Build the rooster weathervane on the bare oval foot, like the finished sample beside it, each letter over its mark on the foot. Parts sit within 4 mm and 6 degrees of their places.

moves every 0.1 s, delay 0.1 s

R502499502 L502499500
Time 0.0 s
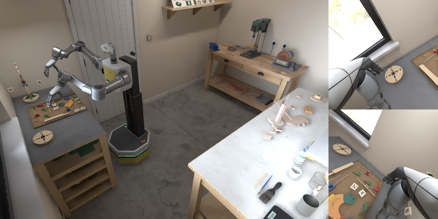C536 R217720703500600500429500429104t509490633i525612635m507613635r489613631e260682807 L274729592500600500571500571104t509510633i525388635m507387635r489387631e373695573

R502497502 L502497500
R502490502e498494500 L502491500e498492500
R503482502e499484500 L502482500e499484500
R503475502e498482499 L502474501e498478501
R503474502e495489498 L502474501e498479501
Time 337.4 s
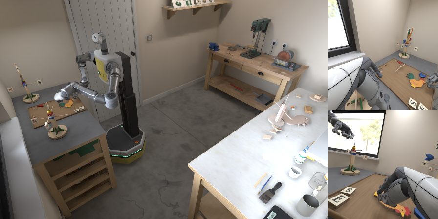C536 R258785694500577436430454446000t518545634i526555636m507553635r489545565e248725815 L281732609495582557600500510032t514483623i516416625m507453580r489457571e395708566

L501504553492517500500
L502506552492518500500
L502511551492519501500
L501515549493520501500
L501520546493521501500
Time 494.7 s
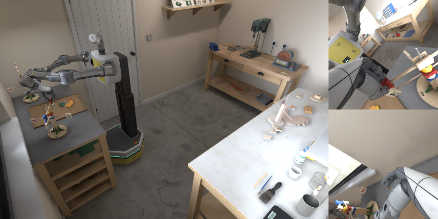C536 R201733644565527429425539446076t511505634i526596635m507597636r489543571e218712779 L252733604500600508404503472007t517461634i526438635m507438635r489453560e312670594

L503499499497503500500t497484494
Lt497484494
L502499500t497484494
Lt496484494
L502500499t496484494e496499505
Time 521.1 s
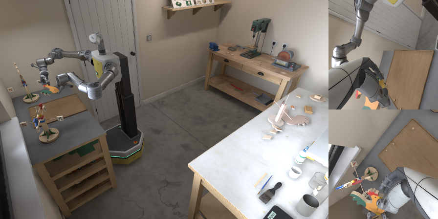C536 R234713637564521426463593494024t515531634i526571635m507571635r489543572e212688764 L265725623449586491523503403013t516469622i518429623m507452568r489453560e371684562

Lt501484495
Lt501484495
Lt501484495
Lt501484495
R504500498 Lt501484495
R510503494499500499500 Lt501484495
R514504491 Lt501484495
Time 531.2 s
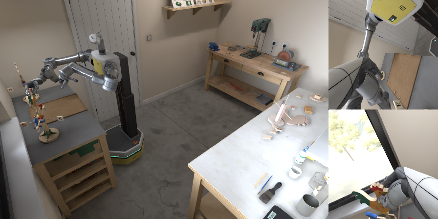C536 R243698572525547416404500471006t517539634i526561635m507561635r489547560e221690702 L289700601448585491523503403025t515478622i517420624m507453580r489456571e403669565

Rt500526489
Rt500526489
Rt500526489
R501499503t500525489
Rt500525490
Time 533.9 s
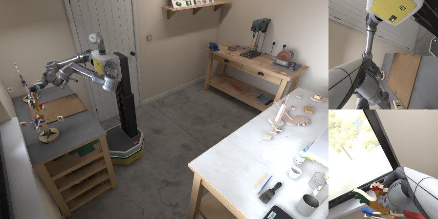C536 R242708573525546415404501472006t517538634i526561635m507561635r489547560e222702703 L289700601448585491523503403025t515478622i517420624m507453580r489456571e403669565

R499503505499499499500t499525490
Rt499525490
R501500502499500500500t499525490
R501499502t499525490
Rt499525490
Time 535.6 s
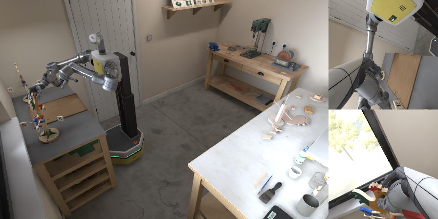C536 R242709574526545415404501471021t515532634i526569635m507569635r489545566e221703704 L289700601448585491523503403025t515478622i517420624m507453580r489456571e403669565

R499501508t500497500i499503500m500504500r500499505
R496504517t500499500i499501500m500501500r500498504
R493507525t499497500i500504500m500504500r500499503e491505522
R491508530t499494500i500506500m500506500
R489509536t499491500i500509500m500509500
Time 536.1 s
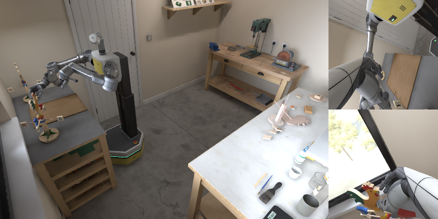C536 R240712582526545414404501471030t515528634i526574635m507574635r489543571e218706713 L289700601448585491523504403025t515478622i517420624m507453580r489456571e403669565

R487510543t498490500i500510500m500510500e488507542
R487508544e489503543
R489504539e492501537
R494501526
R498500511
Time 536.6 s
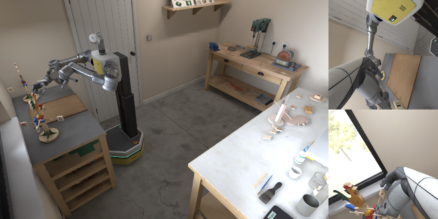C536 R234715602526545414404501471049t513518634i526584635m507584635r489544571e213708732 L289700602448585491523503403025t515478622i517420624m507453580r489456571e403669565

hold
hold
hold
hold
hold
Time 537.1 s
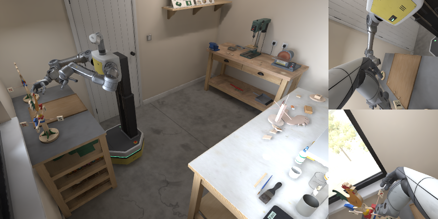C536 R234715602526545415404501471049t513518634i526584635m507584635r489544571e213708733 L289700601448585491523504403025t515478622i517420624m507453580r489456571e403669565

hold
hold
hold
hold
hold
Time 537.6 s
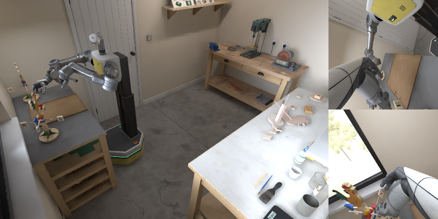C536 R234715602526545415404501471049t513518634i526584635m507584635r489544571e213708733 L289700601448585491523503403025t515478622i517420624m507453580r489456571e403669565

hold
hold
hold
hold
hold
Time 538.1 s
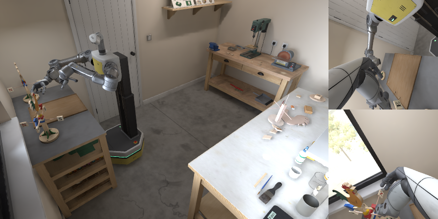C536 R234715602526545415404501471049t513518634i526584635m507584635r489544571e213708733 L289700601448585491523503403025t515478622i517420624m507453580r489456571e403669565

done
